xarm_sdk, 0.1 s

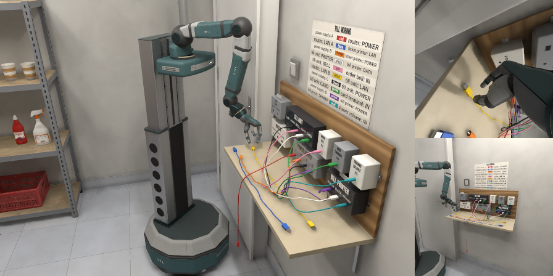R 477 0 929, 26 -39 -88, 84 55 0, 13, tips 15 27 125, 15 66 125, 7 44 74. Base. Camera 1194 -1406 1664, -53 74 -41, 82 57 -3
arm.set_servo_cartesian([477.1, -0.2, 929.0, -179.9, 27.9, 123.4])
arm.set_gripper_position(118)
arm.move_thumb(15.3, 26.8, 124.6)
arm.move_index(15.1, 66.4, 125.4)
arm.move_middle(6.6, 43.9, 74.5)
base.move(0.0, 0.0, 0.0)

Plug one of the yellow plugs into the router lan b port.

arm.set_servo_cartesian([477.2, -0.1, 923.9, -179.9, 27.8, 123.4])
arm.move_thumb(15.3, 27.2, 124.3)
arm.move_index(15.2, 66.5, 125.1)
arm.move_middle(6.0, 43.9, 74.3)
